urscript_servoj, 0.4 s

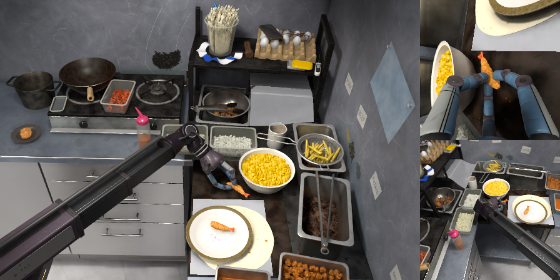R joints -50 173 176 -51 -82 -97, 722 515 21, 69 -38 -62, -54 30 -78, 13, tips 0 -12 144, 14 6 146, -15 5 146. Torso joints 594. Camera 620 -481 1104, 1 75 -66, 100 1 3
servoj([-0.8804, 0.173, 0.176, -0.8936, -1.4267, -1.6876])
rq_move(232)
set_thumb([0.000, -0.012, 0.144])
set_index([0.014, 0.006, 0.146])
set_middle([-0.015, 0.005, 0.146])
set_torso([0.594])

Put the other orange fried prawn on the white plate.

servoj([-0.9146, 0.171, 0.173, -1.0008, -1.4412, -1.6503])
rq_move(255)
set_index([0.006, 0.004, 0.142])
set_middle([-0.006, 0.004, 0.142])
